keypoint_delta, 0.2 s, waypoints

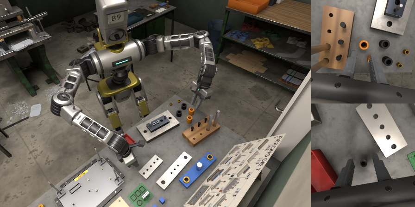R -132 899 466, 24 96 12, 46 0 -89, 40. L 189 793 736, -22 97 -14, -55 0 84, 27. Base. Camera 935, -2 73 69, 100 3 0

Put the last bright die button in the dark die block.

R500500500515500471485500529 L500500500 B500500500
